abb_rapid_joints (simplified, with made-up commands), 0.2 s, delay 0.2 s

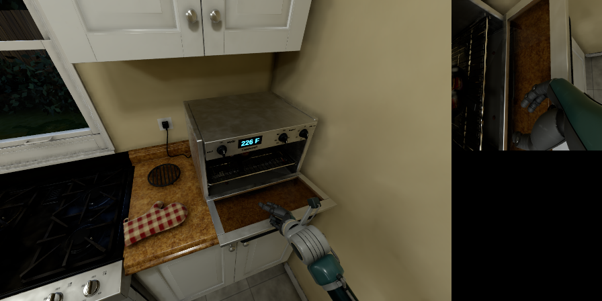R joints -22 28 9 130 15 -56 137, 466 -263 1066, 85 48 -24, 21 -70 -68, 40, tips 15 19 125, 24 75 125, 6 74 125, -10 40 66, -21 39 60. Torso joints 881. Base. Head -14 37. Camera 135 -26 1617, 77 -19 -61, -25 -97 0
MoveAbsJ [-22.2,27.7,8.6,130.2,15.4,-55.6,137.5], v10, fine, tool0;
g_MoveTo 40.2;
Set_thumb [15.0,19.2,124.7];
Set_index [23.6,74.6,125.2];
Set_middle [6.3,74.3,125.2];
Set_ring [-9.7,39.9,66.0];
Set_little [-21.3,38.9,59.5];
Set_torso [881.2];
Set_base [0.0,0.0,0.0];
Set_head [-14.2,37.3];

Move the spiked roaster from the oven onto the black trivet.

MoveAbsJ [-6.8,20.9,-4.3,123.1,-10.6,-65.5,136.1], v400, fine, tool0;
Set_thumb [15.1,19.4,124.7];
Set_index [23.6,74.7,125.2];
Set_ring [-9.8,39.8,65.9];
Set_little [-20.9,39.0,59.3];
Set_torso [880.4];
Set_base [0.1,0.0,0.0];
